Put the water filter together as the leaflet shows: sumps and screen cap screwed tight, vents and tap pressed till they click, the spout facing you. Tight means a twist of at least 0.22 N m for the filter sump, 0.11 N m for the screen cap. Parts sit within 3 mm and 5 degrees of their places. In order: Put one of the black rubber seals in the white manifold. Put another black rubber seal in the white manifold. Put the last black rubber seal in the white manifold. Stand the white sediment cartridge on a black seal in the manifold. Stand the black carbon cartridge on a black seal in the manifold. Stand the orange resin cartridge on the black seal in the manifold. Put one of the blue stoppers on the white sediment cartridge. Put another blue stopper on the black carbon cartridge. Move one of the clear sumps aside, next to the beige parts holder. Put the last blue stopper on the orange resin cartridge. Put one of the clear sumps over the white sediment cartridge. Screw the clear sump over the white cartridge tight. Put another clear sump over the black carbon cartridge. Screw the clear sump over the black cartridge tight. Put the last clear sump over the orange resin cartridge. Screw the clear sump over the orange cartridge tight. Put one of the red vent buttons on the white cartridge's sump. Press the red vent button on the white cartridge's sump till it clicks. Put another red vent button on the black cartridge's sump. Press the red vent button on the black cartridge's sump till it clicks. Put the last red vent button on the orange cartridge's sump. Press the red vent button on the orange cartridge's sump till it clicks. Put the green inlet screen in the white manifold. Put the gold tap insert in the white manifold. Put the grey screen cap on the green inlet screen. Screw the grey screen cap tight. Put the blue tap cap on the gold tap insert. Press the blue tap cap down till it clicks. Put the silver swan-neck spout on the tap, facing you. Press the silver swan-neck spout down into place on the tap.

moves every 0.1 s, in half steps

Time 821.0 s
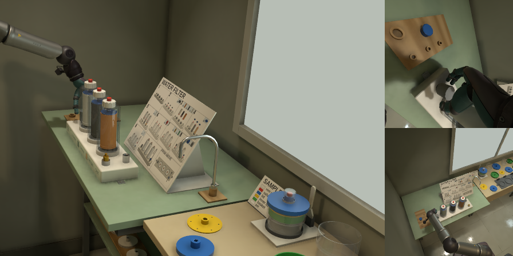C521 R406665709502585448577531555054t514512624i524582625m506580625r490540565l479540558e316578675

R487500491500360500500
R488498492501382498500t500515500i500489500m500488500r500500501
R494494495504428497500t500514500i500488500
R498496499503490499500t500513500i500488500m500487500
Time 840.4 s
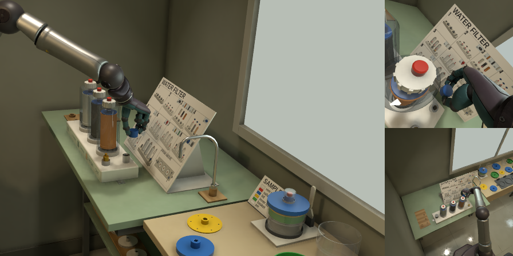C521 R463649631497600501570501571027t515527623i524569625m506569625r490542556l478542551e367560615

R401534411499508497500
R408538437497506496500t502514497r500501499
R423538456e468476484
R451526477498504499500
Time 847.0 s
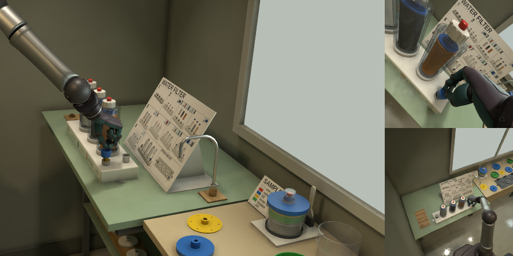C521 R444658615500600501574499567000t516544621i523553624m506556623r490541559l479540554e358552608

R499500497r500501498l500501498
R496506495t499491503i501504501m500503502r500499507l500499507
R494510495t500496502i500501500m500502502l500498507
R494510495t500493503i501503501m500503503
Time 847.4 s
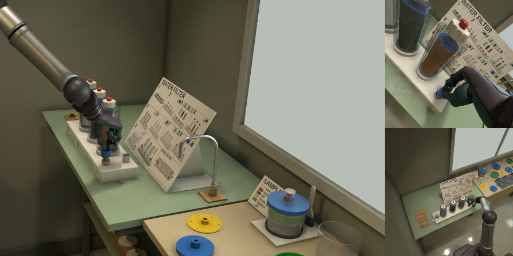C521 R444658615501600501574499567000t515541623i523554624m506558624r490540565l478539559e358552608

R495510497497500501500t501500500i500500501m500501500
Rt501504499i500498500m500498499r500501498l501501498
Rt501505498m500497499r500500497
Rt499495502i501503501m500499501r499500500l501500500
Rt499494502i501504501r500500502l500500502
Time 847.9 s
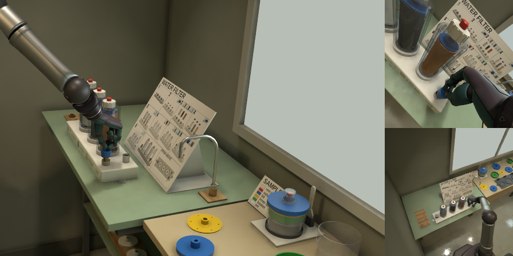C521 R444658615501600500574499567000t516542623i523554625m506556624r490540564l479540558e358552608

R495516497i501505501r500500502
R495518497t500495501r500500501l500500501
R495520497t499494502i501505502
Rt499493502i501506502
R500500500500500500500t499492502m500501501
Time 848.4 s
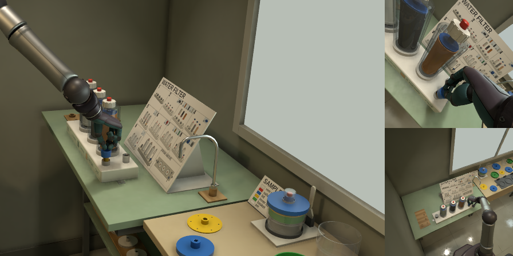C521 R444658615501600500574499567000t515541623i523554624m506557625r490540566l479539560e358552608

R496500498t499491502i501507502
Rt499490503
R496502498
hold
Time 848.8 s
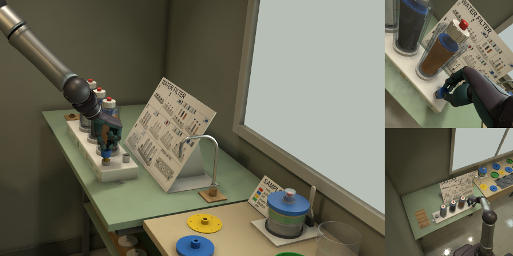C521 R444658615501600500574499567008t515536625i524560626m506557626r490540566l479539560e357552608

Rt500495501i500498500
Ri499496499
R493492496501502503500t500496501
R491474495t500495501i500499500
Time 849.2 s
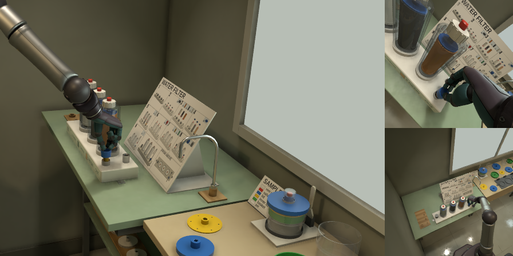C521 R444658615501600500574500567009t515534625i524557626m506557626r490540566l479539560e357552608

R488448494503508504500t500489500i500510500m500510500
R481424488503516504500t500493499
R469406486504526505500t500496499
R455392483503536504500t500500499
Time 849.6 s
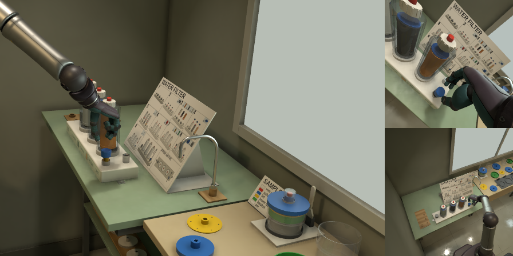C521 R442649613499600501578500562026t515525625i524566626m506566626r490540566l479539560e349547609

R444382483504542502500
R438376480501546498500
R446374474500550496500
R460374468498554495500
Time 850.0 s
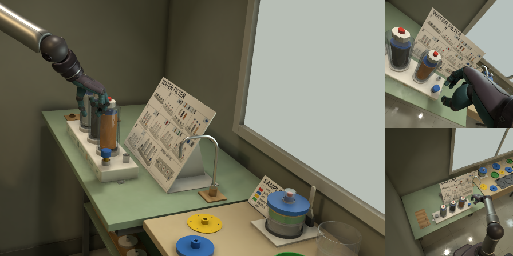C521 R432628610499600503591500541027t515526624i524567626m506567626r490540566l479539560e327540608

R487386464497554496500
R518400460492554498500
R539424464490550502500
R546446472489542503500
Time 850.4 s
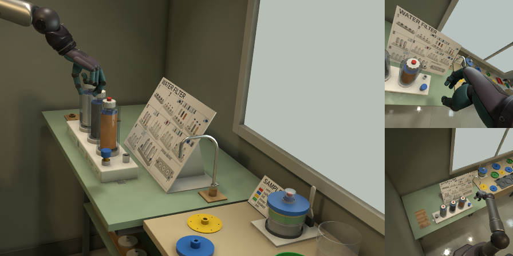C521 R431609604502600500600498510027t515526624i524567626m506567626r490540566l479539560e317539606

R534466482492528503500
R518484491495514502500
R505494496497506501500
hold
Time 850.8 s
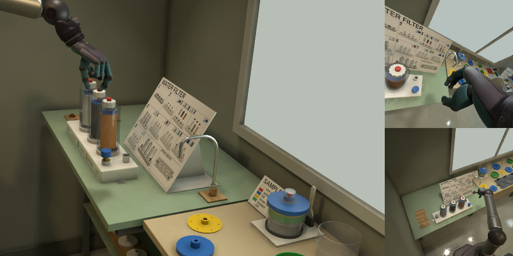C521 R436604601500600496600500493027t515526624i524567626m506567626r490540566l479539560e321539608

hold
hold
B504499500
B513496500
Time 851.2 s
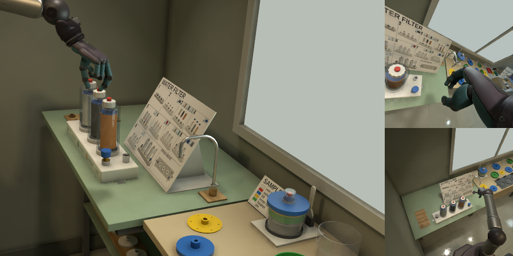C521 R437603601500600496600500493027t515526624i524567626m506567626r490540566l479539560e322539608

B527491500
B539487500
B549483499
B556481499
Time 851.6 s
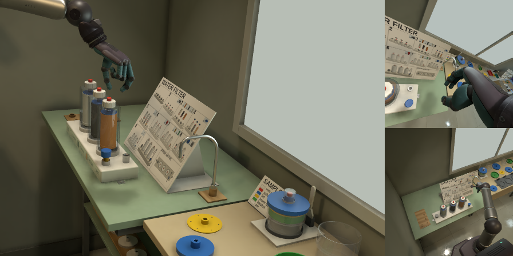C521 R455604604500600496600500493027t515526624i524567626m506567626r490540566l479539560e338539611

B559480499
B558481500
B555482500
B548484500
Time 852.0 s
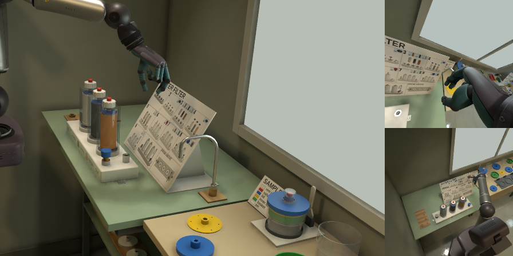C521 R482604608500600496600500493027t515526624i524567626m506567626r490540566l479539560e364539615

B539487499
B527491499
B514496500
hold
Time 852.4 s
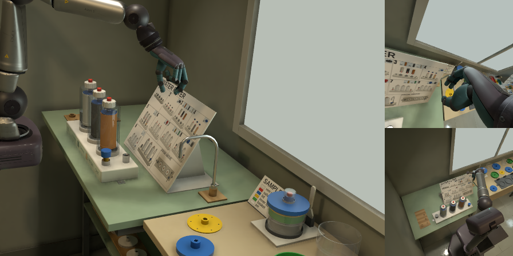C521 R492604609500600496600500493027t515526624i524567626m506567626r490540566l479539560e376539617

hold
hold
hold
hold
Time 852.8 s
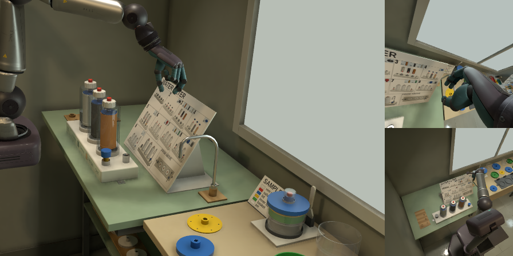C521 R491604609500600496600500493027t515526624i524567626m506567626r490540566l479539560e376539617

hold
hold
R524512483497520501500
R551524470493540501500
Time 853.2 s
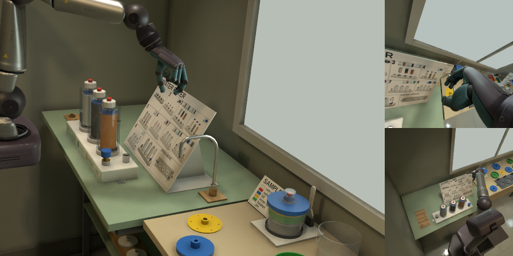C521 R492604609500600495600500490027t515526624i524567626m506567626r490540566l479539560e378539618

R572532460490560502500
R574532461489570504500
R569530461489574504500
R564528463488576505500
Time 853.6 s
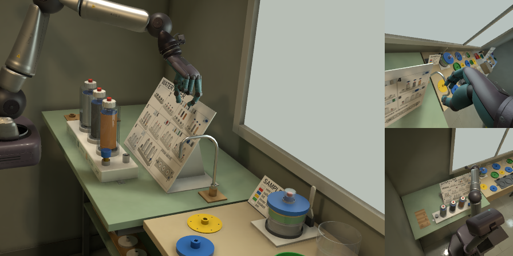C521 R505610602494599491588501453027t515526624i524567626m506567626r490540566l479539560e395546630

R562528462487576507500
R562528462489576508500
R566532459491576509500
R567538460493574510500
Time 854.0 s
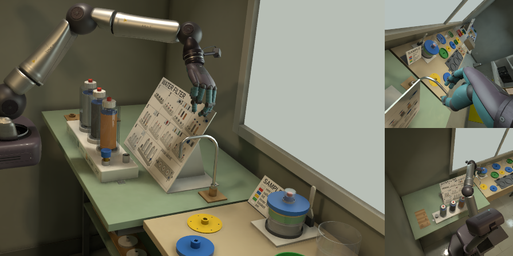C521 R517615595483598490553500415027t515526624i524567626m506567626r490540566l479539560e418561639

R556548465495562509500
R538554474498550508500
R516538486500530504500
R505520494
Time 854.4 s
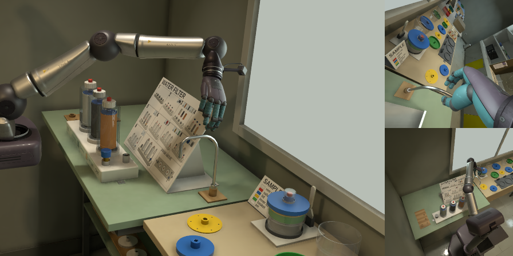C521 R524623591477597494527500404027t515526624i524567626m506567626r490540566l479539560e437580633

hold
hold
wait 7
R496498500
hold
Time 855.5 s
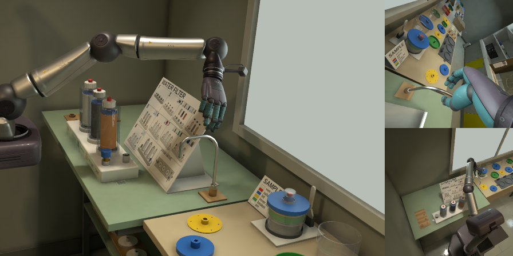C521 R524624591477597494527501404027t515526624i524567626m506567626r490540566l479539560e438581632

hold
hold
R497520496498506499500
R496542494498510499500
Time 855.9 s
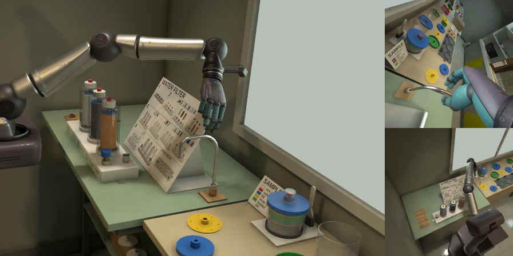C521 R523624591477597494526500404027t515526624i524567626m506567626r490540566l479539560e438581633

R496558494500510500500
R497558496t500506500i500494500m500494500
R496544498500502500500
R497526501i500494500m500494500
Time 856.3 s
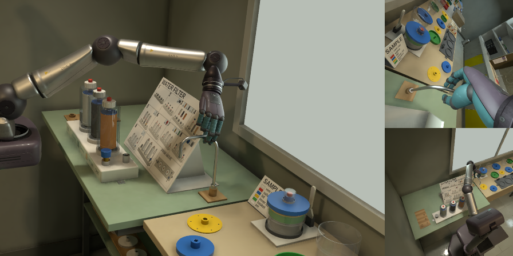C521 R523635590476597495522500402017t515531624i524562626m506562626r490540566l479539560e439583634

R497510501500498500500t500505500i500494500m500494500
Rt500504500i500494500m500494500
Rt500504500i500494500m500494500
Rt500505500i500493500m500494500
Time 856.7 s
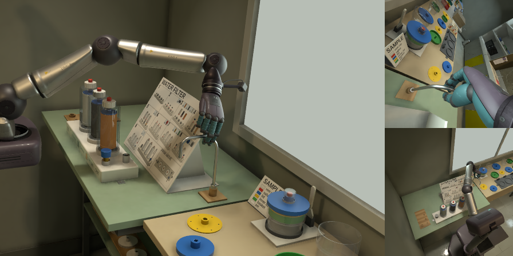C521 R523636590476597495523500403005t515536624i524555626m506555626r490540566l479539560e439584635

Rt500505500m500495500
Rt500505500i500496499
Rt500505500m500498499
Rt500503499i499496499m500498499
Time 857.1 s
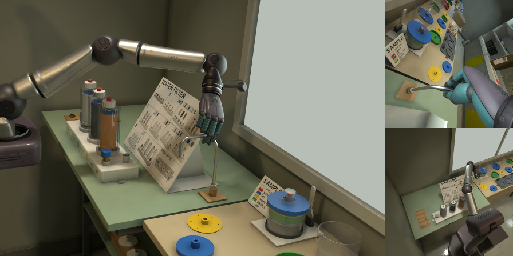C521 R523636590476597495523500403000t515540625i524551626m506551626r490540566l479539560e439584635

R498498499500502500500t501507497i499494498m500496498r500500498l500500498
Rr500500497
Rt501509497i498493498m499495498l501500497
Ri498495498r500500497
Rr500500497l501501498
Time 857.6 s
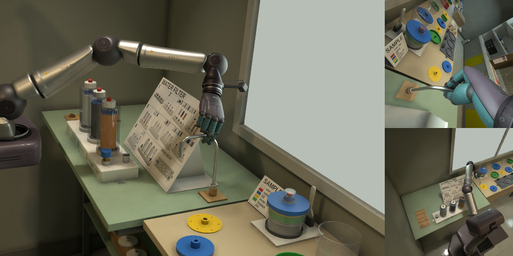C521 R523636590476597495522500402000t515541624i524549625m506549625r490540562l479540556e439584634

Rl500500498
R497488501r500500497l500500498
R497476501l500500498
R498462499r500501497l500501498
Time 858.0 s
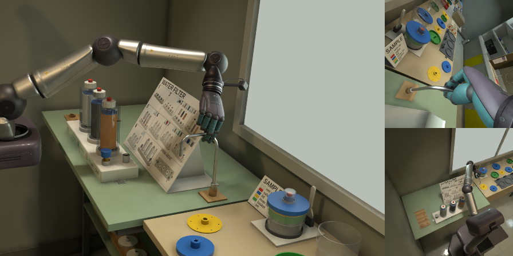C521 R523634590476597495522500402000t515541624i524549625m506549625r490540559l479540554e439584634

R496452498l500501498
R493448496500504500500l500501498
R488444494500512500500t501508497r500501499
R472446488500524500500i499494498l500501499
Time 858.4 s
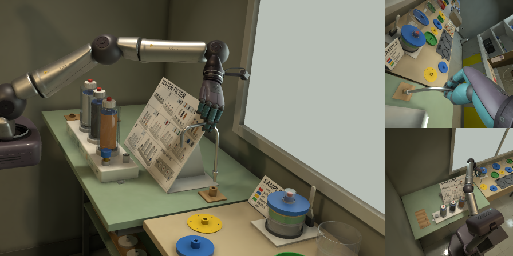C521 R523626590476597495520500402000t515541624i524549625m506549625r490541557l478541552e439582632

R454450484500536500500r499501499
R429454482500548500500r499501499
R408454482500556500500
R391458494500554500500r500501499
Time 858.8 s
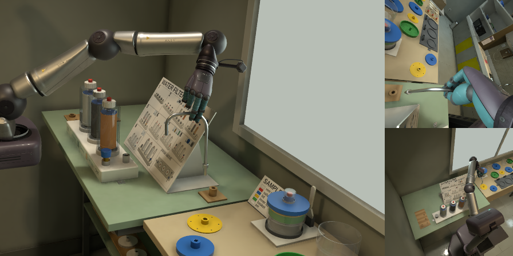C521 R513618587476597501494500400000t515541624i525549625m506549625r490542556l478542551e437579630

R385462506500548500500
R382466521499536502500e429440551
R384470529499524502500
R387474541499510502500
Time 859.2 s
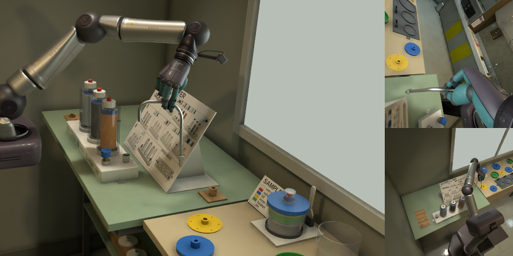C521 R491611591478597507469500405000t515541624i525549625m506549625r490543556l478542551e425568638

R391478550502496501500
R395482561501482503500
R398488569499470502500
R402500574499462502500
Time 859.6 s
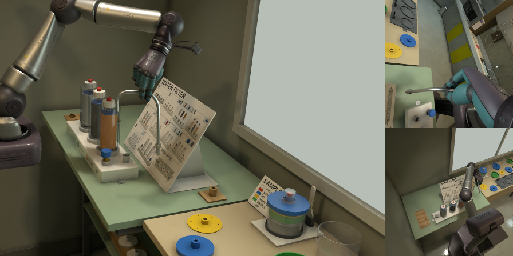C521 R473608601477597505480500402000t515541624i525549625m506549625r490543556l478542551e404555645

R406510575500460500500
R413518570502462501500
R421524563499466502500
R432526551499472502500t502509497i497495498
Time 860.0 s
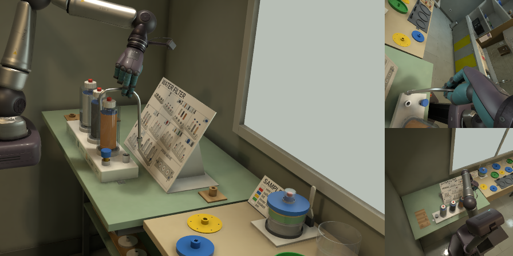C521 R459611612476597500500500400000t515541624i525549625m506549625r490543556l478542551e381545641

R444528539499480502500
R459526528502486501500
R469526520502490501500
R480518512
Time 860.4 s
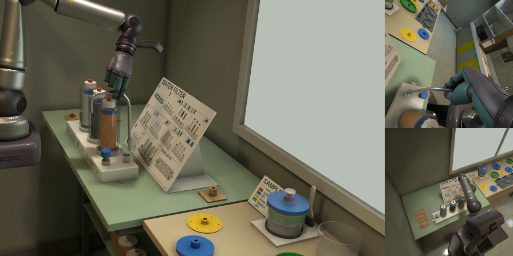C521 R451616618476597497511500401000t515541624i524549625m506549625r490543556l478542551e373542635

hold
hold
hold
hold
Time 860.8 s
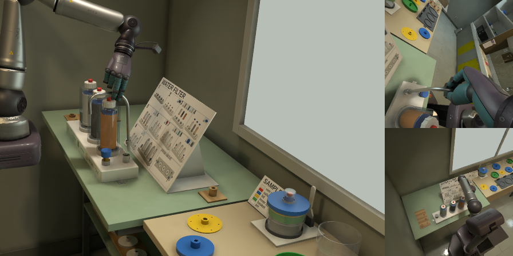C521 R450617619476597497512500401000t515541624i524549625m506549625r490543556l478542551e372542634

hold
hold
hold
hold
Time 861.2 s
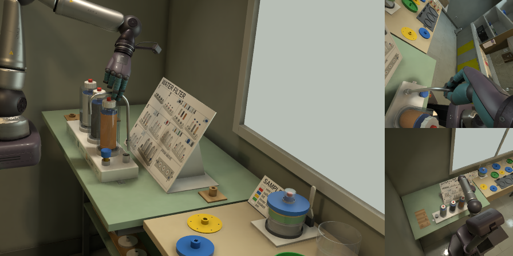C521 R450617619476597497512500401000t515541624i524549625m506549625r490543556l478542551e372542634

hold
hold
hold
hold
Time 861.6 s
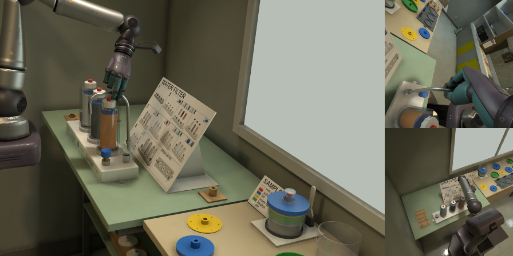C521 R450617619476597497512500401000t515541624i524549625m506549625r490543556l478542551e372542634

hold
hold
hold
hold
R500498496
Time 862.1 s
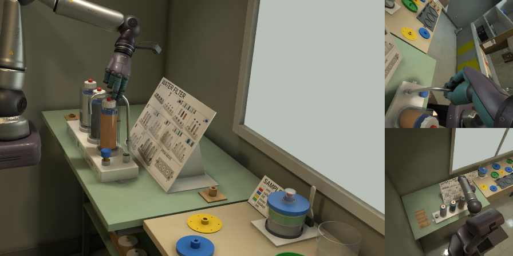C521 R450617619476597497512500401000t515541624i524549625m506549625r490543556l478542551e372542634

hold
hold
R499500497
hold
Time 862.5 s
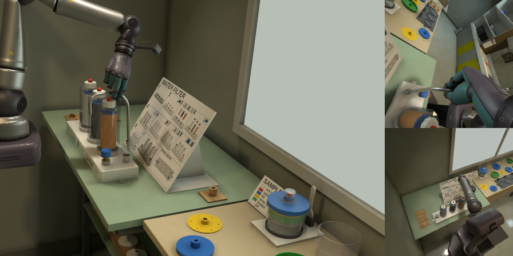C521 R450617619476597497512500401000t515541624i524549625m506549625r490543556l478542551e372542634

hold
R501498498
R501498498499502502500
R503498499497504505500i499496498
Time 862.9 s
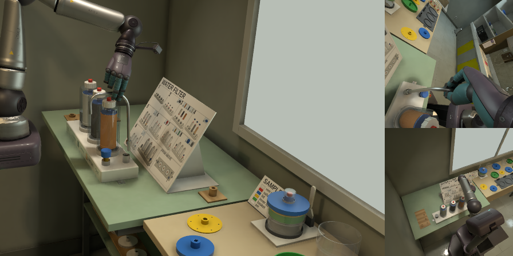C521 R450617619475597497511500401000t515541624i524549625m506549625r490543556l478542551e373542635

R504498497496506507500
R505500498496506507500
R504500497497506505500t501508498
R504498497497506505500
